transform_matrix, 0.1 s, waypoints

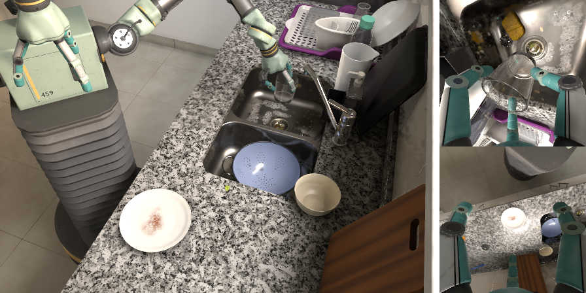R 381 38 1341, 0 0 -100, 0 100 0, 142, tips 0 -82 147, 71 41 147, -71 41 147. L 239 730 969, 19 39 -90, -39 -81 -44, 74, tips 0 43 146, 40 -22 146, -40 -23 146. Camera 1091 85 1826, -59 27 -76, 41 91 1
right matrix: -1.000 -0.001 -0.002 0.381 -0.001 1.000 -0.002 0.038 0.002 -0.002 -1.000 1.341; gripper: 0.142; thumb: 0.000 -0.082 0.147; index: 0.071 0.041 0.147; middle: -0.071 0.041 0.147
left matrix: 0.901 -0.389 0.191 0.239 -0.433 -0.812 0.392 0.730 0.002 -0.436 -0.900 0.969; gripper: 0.074; thumb: 0.000 0.043 0.146; index: 0.040 -0.022 0.146; middle: -0.040 -0.023 0.146

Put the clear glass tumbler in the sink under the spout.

right matrix: -1.000 -0.001 -0.001 0.382 -0.001 1.000 -0.001 0.038 0.001 -0.001 -1.000 1.340
left matrix: 0.902 -0.388 0.187 0.255 -0.431 -0.811 0.397 0.767 -0.003 -0.439 -0.899 0.889; gripper: 0.059; thumb: 0.000 0.030 0.143; index: 0.009 -0.013 0.138; middle: -0.010 -0.014 0.138
